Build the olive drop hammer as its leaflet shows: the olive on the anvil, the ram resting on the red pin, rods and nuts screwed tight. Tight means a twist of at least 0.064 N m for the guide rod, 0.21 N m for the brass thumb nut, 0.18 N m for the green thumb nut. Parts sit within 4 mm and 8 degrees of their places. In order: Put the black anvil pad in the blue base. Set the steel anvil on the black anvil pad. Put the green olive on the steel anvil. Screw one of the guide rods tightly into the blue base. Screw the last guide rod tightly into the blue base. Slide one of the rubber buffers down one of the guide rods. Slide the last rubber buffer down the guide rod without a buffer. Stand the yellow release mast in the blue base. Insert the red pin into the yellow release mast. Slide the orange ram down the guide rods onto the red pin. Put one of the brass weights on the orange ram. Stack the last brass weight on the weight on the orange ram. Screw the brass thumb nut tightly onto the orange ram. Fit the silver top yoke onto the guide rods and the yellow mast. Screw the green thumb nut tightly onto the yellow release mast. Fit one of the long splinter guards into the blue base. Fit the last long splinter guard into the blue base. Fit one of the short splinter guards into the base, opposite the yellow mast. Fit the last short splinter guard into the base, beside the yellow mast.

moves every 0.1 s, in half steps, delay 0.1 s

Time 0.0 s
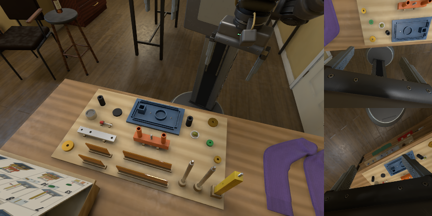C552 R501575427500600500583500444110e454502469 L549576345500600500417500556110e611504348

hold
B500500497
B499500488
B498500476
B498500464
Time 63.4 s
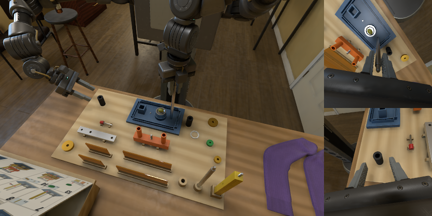C552 R426641378574567498498499400053e366567439 L514612355500600500584500554019e570515345

L500500500500372500500
L501500502502370499500e501510494
L501500502502370499500
L500500500500370500500
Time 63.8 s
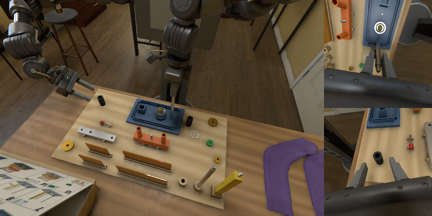C552 R426641378574567498498499400053e366567439 L515612355500600500522500598019e570516344

L500500500500378500500
L500500500500420500500
L500500500500466500500
hold
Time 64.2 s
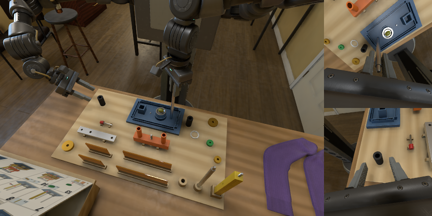C552 R426641378574567498498499400053e366567439 L514612355500600500455500589019e570519342

L501500502500500500500
hold
hold
L500500500500500500482
hold
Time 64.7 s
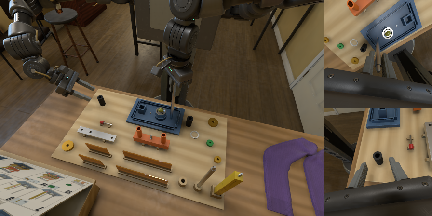C552 R426641378574567498498499400053e366567439 L515612355500600500455500589019e571519342

hold
hold
hold
hold
hold
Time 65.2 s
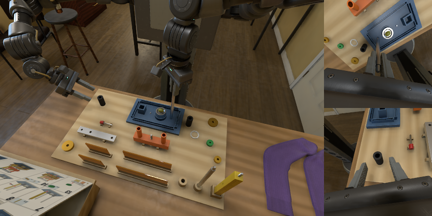C552 R426641378574567498498499400053e366567439 L514612355500600500454500589012e570519342

hold
L502500499500550500500e497488507
L502500499500600500500
L502500499500626500500
L502500499500628500500e496488508
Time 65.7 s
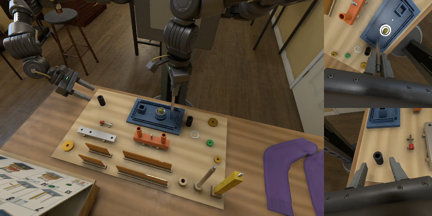C552 R426641378574567498498499400053e366566439 L514612355500600500506500600012e570517343

L502500499500630500500
L502500499500630500500
L500498500500628500500e499486508
L500500500500630500500
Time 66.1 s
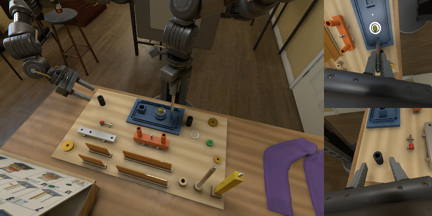C552 R426641378574567498498499400053e366566439 L514612355500600500581500558012e570515345

L500500500500630500500
L502500499500630500500e497486510
L502500499500630500500
L502500499500630500500
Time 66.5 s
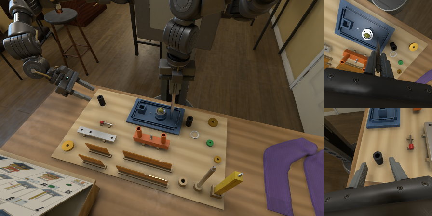C552 R426641378574567498498499400053e366567439 L514612355500600500596500473012e569512347

L502500499500630500500e496488508
L502500499500630500500
L502500499500628500500
L502500499500630500500e495486511
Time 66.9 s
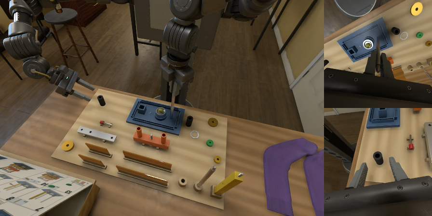C552 R426641378574567498498499400053e366566439 L514612355500600500540500408012e568510348

L502498499500630500500
L502498499500628500500
L502498499500630500500
L500498500500632500500e494486512
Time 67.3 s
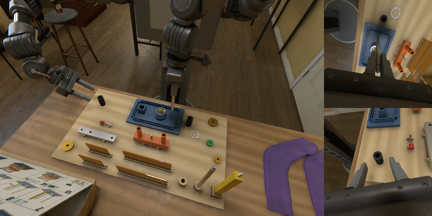C552 R426641378574567498498499400053e366566439 L514612355500600500455500411011e567508350

L500498500500632500500
L500498500500632500500
L500500500500630500500e494486512
L500500500500624500500
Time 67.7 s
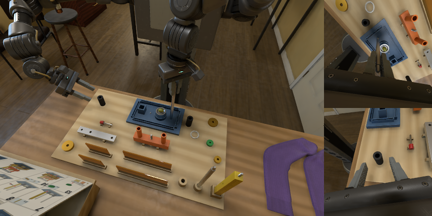C552 R426641378574567498498499400053e366567439 L514612355500600500402500479011e566506352

L501500502500582500500
hold
L501500502502508499500
hold
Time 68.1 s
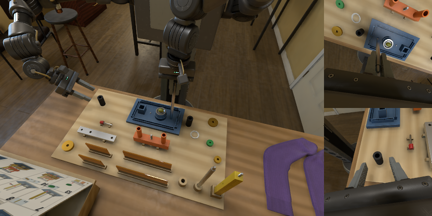C552 R426641378574567498498499400053e366567439 L514612355500600500401500515012e566505353

hold
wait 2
L501500502500500500521
hold
hold
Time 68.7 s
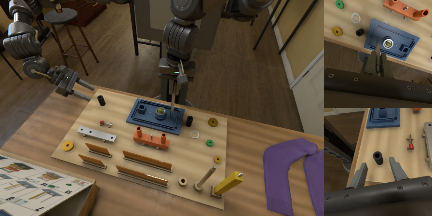C552 R426641378574567498498499400053e366567439 L514612355500600500401500516018e566505353

hold
hold
hold
L500470500
L500440500
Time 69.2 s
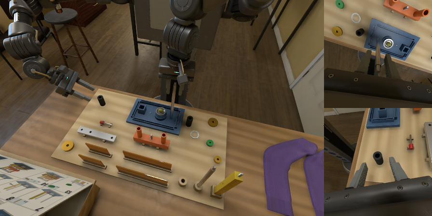C552 R426641378574567498498499400053e366567439 L514612355500600500401500516033e566505353

L500412497500498500500
L504406492500490500500
L512434465500464500500e530470523
L521474432500432500500e525498497
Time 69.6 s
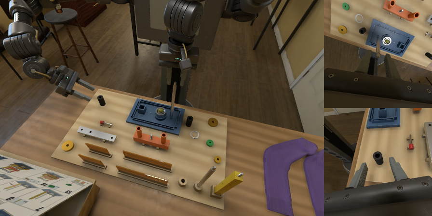C552 R426641378574567498498499400053e366566439 L515595354500600500401500511033e573495360

L529506406502408499500
L531516395502396499500
L533514394500394500500
L533510394497390500500
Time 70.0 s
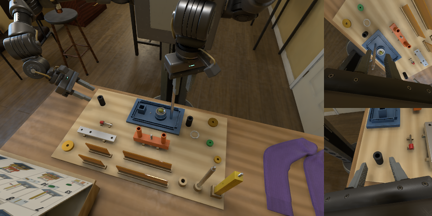C552 R426641378574567498498499400053e366566439 L520595336500600501413501450033e577501353

L534506395497392500500
L534502395499392498500
L534500391499392498500
L532500392497392500500e485550469
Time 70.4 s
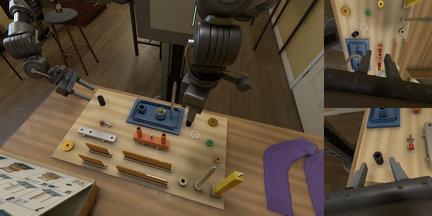C552 R426641378574567498498499400053e366566439 L526596315500600501471501404033e577509347

L533502394497392500500e474550470
L533504397499394498500e460548477
L530512401499400498500
L524526415497416500500
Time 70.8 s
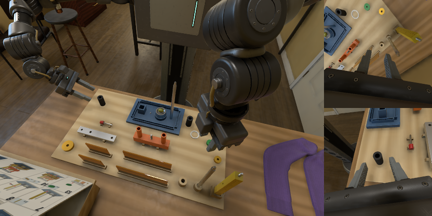C552 R426641378574567498498499400053e366566439 L533596294500600501542501409033e570519342

L515558445497446500500
L507586475499476498500
L502586496
L500566500
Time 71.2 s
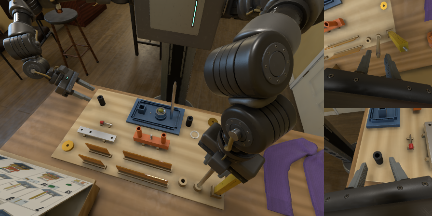C552 R426641378574567498498499400053e366567439 L535609285500600501570501428033e567531338

L498534501
L498514501498500501500
hold
hold
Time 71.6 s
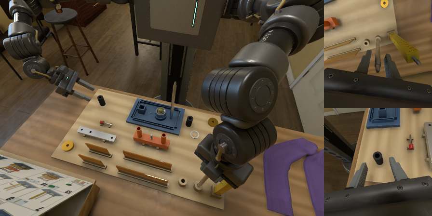C552 R426641378574567498498499400053e366566439 L535615285500600500570500428033e569533337

hold
hold
L500498500500500500468
hold
hold
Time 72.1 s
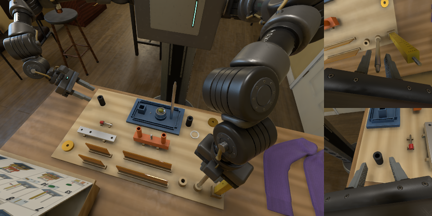C552 R426641378574567498498499400053e366567439 L535615284500600500570500428033e569533337

hold
hold
hold
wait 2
L500478500
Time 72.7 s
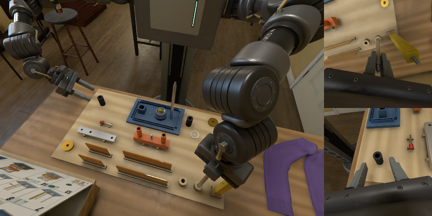C552 R426641378574567498498499400053e366566439 L535615284500600500570500428012e569533337

L500456500
L500440500
L500446503
L500464500
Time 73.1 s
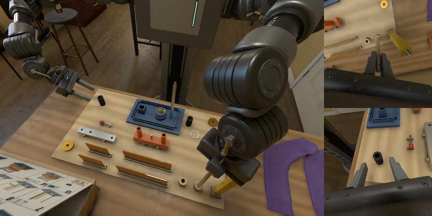C552 R426641378574567498498499400053e366566439 L535606284500600500570500428012e567528339

L500486500
hold
hold
hold
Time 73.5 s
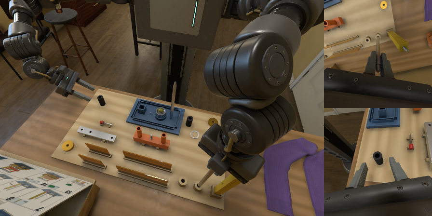C552 R426641378574567498498499400053e366566439 L535604284500600500570500428012e567527339

L491490521500480500500
L477482543500456500500
L461474569500428500500e529474507
L450470586500410500500e525466512
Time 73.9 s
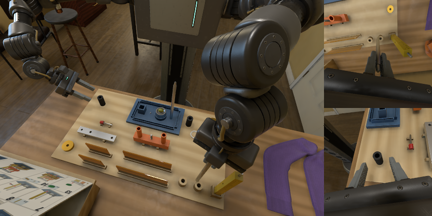C552 R426641378574567498498499400053e366567439 L531602292500600500586500449012e570525340

L446470594500402500500e518470512
L443476596500400500500e509472513
L444484595501400502500e499474513
L444490595503400500500e490472517
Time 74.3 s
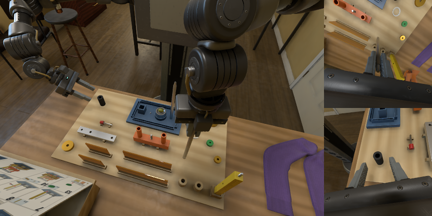C552 R426641378574567498498499400053e366566439 L520597310500600499599500514012e573519342

L447496598503396500500e483478514
L445498599502396499500e474480516
L442500602500394500500e468486513
L440500603500394500500e458482517
